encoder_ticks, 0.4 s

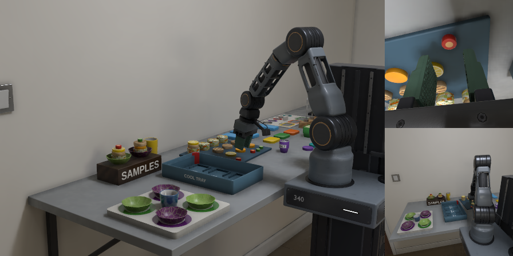R joints 106 20 120 8 29 -23, -48 -410 79, 0 -21 -98, 100 0 0, 34. Torso joints 511. Base. Camera 1623 631 609, -77 -59 -23, -61 79 1
3258,2276,3410,2134,2376,1792,34,511,0,0,2048

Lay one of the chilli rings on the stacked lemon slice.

3262,2297,3430,2137,2344,1783,31,511,0,0,2048
